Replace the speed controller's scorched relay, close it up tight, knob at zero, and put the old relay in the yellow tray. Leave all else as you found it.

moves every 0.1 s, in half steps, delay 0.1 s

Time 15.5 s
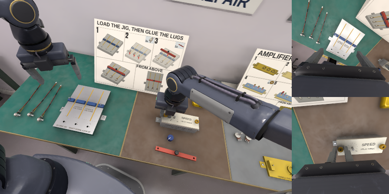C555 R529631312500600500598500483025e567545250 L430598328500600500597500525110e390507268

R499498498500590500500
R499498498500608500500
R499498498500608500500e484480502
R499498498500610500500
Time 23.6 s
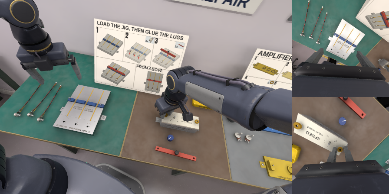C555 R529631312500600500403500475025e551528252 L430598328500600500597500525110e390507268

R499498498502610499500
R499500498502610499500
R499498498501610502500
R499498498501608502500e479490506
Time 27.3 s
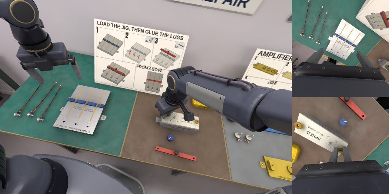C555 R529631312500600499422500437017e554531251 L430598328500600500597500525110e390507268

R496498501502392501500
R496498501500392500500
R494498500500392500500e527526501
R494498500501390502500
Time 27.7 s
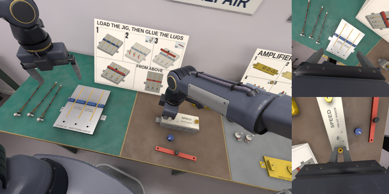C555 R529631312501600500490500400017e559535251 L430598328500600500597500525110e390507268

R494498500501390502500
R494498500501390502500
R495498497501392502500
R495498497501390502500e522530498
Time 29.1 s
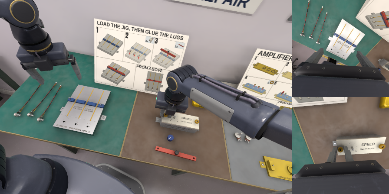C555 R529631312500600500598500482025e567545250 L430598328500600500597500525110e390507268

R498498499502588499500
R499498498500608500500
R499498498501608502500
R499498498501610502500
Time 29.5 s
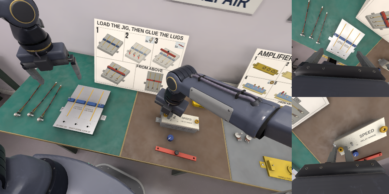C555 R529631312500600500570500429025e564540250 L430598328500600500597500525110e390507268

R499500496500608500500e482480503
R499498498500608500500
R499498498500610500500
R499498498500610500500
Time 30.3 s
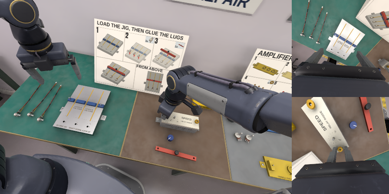C555 R529631312500600500427500432025e555530251 L430598328500600500597500525110e390507268

R499498498500608500500
R499498498500610500500
R499498498500608500500
R499498498500610500500e478488504
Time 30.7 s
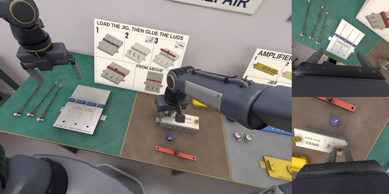C555 R528631312500600500400500505025e548526252 L430598328500600500597500525110e390507268

R499498498500608500500
R499500498500608500500
R500498500502610499500
R499498498502610499500
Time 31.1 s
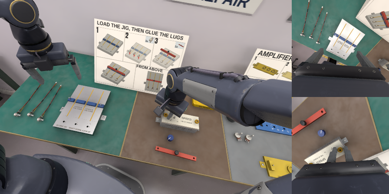C555 R529631312500600500434500575025e543523253 L430598328500600500597500525110e390507268

R499498498500608500500
R499500498501610502500
R499500498500608500500e474490505
R499498498500608500500
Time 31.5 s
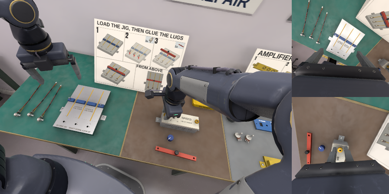C555 R529631312500600500509500600025e536520254 L430598328500600500597500525110e390507268

R499498498500600500500
R499498498500566500500
R499500498500524500500
hold
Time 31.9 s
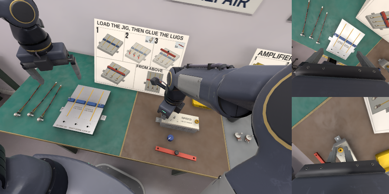C555 R529631312500600500562500578025e532519255 L430598328500600500597500525110e390507268

R499498498502500499475
R499498498
hold
hold
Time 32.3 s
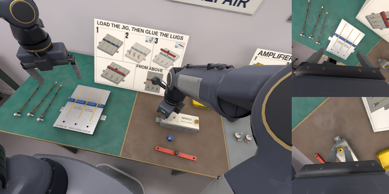C555 R528631312500600501563500578023e532519255 L430598328500600500597500525110e390507268

hold
hold
R499498496500492500500
R499498496500454500500
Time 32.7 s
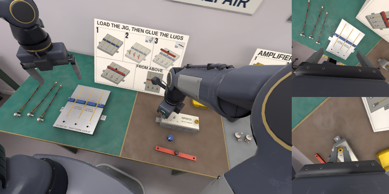C555 R529631312500600501562500578016e532519255 L430598328500600500597500525110e390507268

R499498496500414500500
R499498498500394500500
R499498498500392500500e538516496
R499498498500390500500
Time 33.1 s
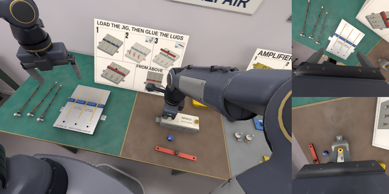C555 R528631312500600500506500600016e538521253 L430598328500600500597500525110e390507268

R499498498500390500500
R500498500500392500500
R500498500500390500500
R500498500500392500500
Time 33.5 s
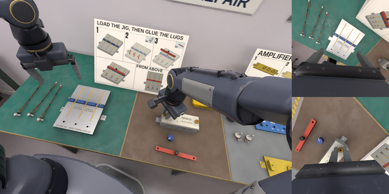C555 R529631312500600500432500574016e545524252 L430598328500600500597500525110e390507268

R500498500500392500500
R498498501502392499500e531520498
R498498501502390499500
R498498501500388500500
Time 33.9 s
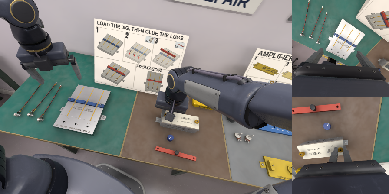C555 R529631312500600500400500504016e551528251 L430598328500600500597500525110e390507268

R498498501500390500500
R496498501500392500500
R496498501502392499500e528524497
R496498501502390501500
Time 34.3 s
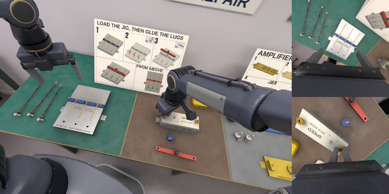C555 R529631312501600499428500430016e556532251 L430598328500600500597500525110e390507268

R496498501501392502500
R496498499500392500500
R496498499500390500500
R496498499501390502500e525528500
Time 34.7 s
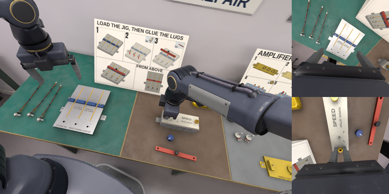C555 R529631312501600500501500400016e561536250 L430598328500600500597500525110e390507268

R496498499501392502500
R495498497500390500500
R495498497500392500500
R495498497498390501500e523532500
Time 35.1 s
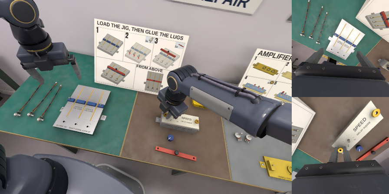C555 R529631312501600501572500431016e565541250 L430598328500600500597500525110e390507268

R495498497498398501510
R497498497498436501509
hold
hold
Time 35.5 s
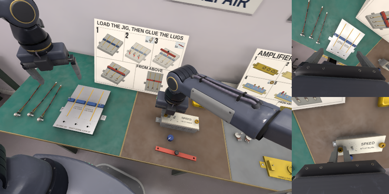C555 R529631313500600500598500483019e568545250 L430598328500600500597500525110e390507268

hold
R499500498
hold
hold
R499498498500544500500
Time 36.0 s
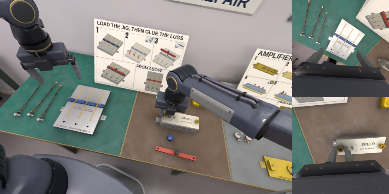C555 R529631312500600500598500482025e568545250 L430598328500600500597500525110e390507268

R499498498502588499500
R499498498502610499500e484476500
R498500499501610502500
R499498498501608502500
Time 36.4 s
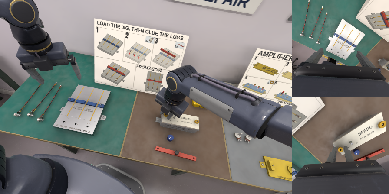C555 R529631312500600500563500422025e564540250 L430598328500600500597500525110e390507268

R499498498500608500500
R499498498500608500500
R499498498500610500500e480480503
R499498498500610500500
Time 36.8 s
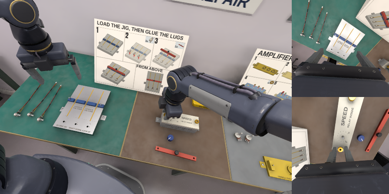C555 R529631312500600500489500401025e560535250 L430598328500600500597500525110e390507268

R499500498500610500500
R499500498500610500500
R499498498500612500500
R499498498500608500500e478484504
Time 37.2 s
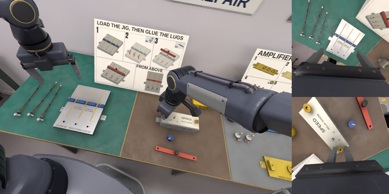C555 R529631312500600500420500440025e554530251 L430598328500600500597500525110e390507268

R499498498500608500500
R499498498500610500500
R498498499500610500500
R498498499500610500500
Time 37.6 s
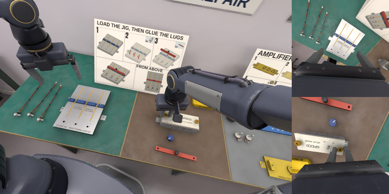C555 R529631312500600500401500516025e548526252 L430598328500600500597500525110e390507268

R499498498500606500500e478488504
R501498498500606500500
R501500498502610499500
R499498498502610499500
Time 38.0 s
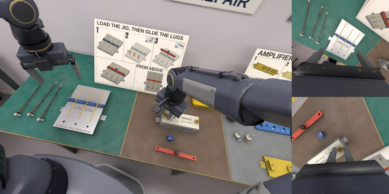C555 R529631312500600500442500581025e543523253 L430598328500600500597500525110e390507268

R499498498500610500500
R499498498501610502500
R499500498500610500500e475490507
R499500498500608500500
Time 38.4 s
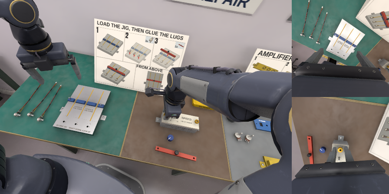C555 R529631312500600500508500600025e538521253 L430598328500600500597500525110e390507268

R499498498500602500500
R499498498500566500500
hold
hold
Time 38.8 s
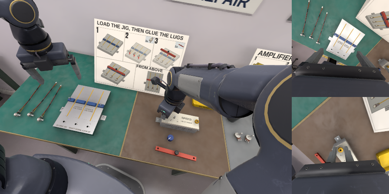C555 R529631312500600500563500578025e532519255 L430598328500600500597500525110e390507268

R499500498502500499475
hold
R499498498
hold
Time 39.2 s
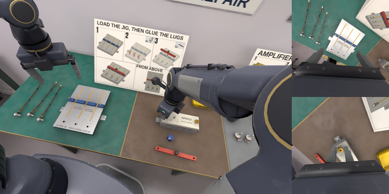C555 R529631312500600500563500578020e532519255 L430598328500600500597500525110e390507268

hold
hold
R499498498500492500500
R499498498500454500500
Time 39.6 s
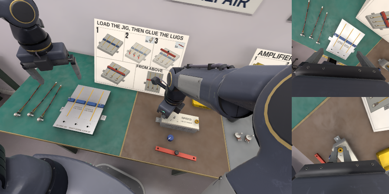C555 R529631312500600501561499579016e532519254 L430598328500600500597500525110e390507268

R499498498500414500500
R499498498500396500500
R499498498500392500500e538514494
R499498498500390500500
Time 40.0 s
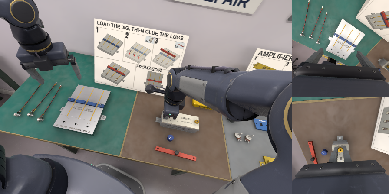C555 R529631312500600500496500600016e539521253 L430598328500600500597500525110e390507268

R499498498500392500500
R500496500500390500500
R500496500500390500500
R500496500500392500500
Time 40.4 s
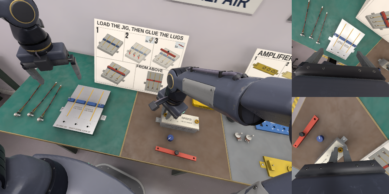C555 R529631312500600500425500566016e545524252 L430598328500600500597500525110e390507268

R500496500500392500500e530520496
R498496501500390500500
R498496501502390499500
R498496501502390499500
